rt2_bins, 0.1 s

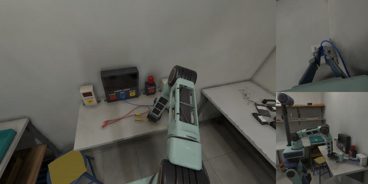R 620 -289 51, 71 -70 -1, 0 1 -100, 12. Base. Camera -1 115 681, 72 -18 -67, -24 -97 0

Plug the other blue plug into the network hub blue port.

0 130 128 128 128 128 128 255 128 128 128
